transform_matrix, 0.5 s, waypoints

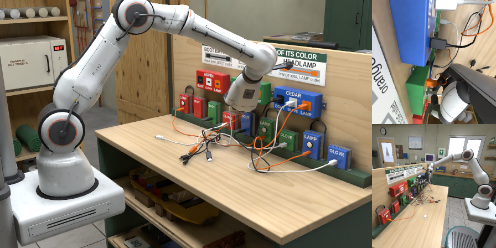R 744 42 205, 44 90 -8, -15 -2 -99, 0, tips 22 55 154, 26 81 158, 9 65 89, -14 61 79, -31 59 72. Base. Camera -312 -1111 570, 55 78 -30, 81 -58 -2
matrix: 0.887 -0.149 0.438 0.744 -0.445 -0.017 0.895 0.042 -0.126 -0.989 -0.081 0.205; gripper: 0.000; thumb: 0.022 0.055 0.154; index: 0.026 0.081 0.158; middle: 0.009 0.065 0.089; ring: -0.014 0.061 0.079; little: -0.031 0.059 0.072
base: 0.000 0.000 0.000

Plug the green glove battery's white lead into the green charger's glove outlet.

matrix: 0.885 -0.158 0.437 0.753 -0.445 -0.017 0.895 0.044 -0.134 -0.987 -0.085 0.207; thumb: 0.029 0.084 0.135; index: 0.033 0.050 0.136; middle: 0.009 0.065 0.088; ring: -0.015 0.062 0.079; little: -0.031 0.060 0.071
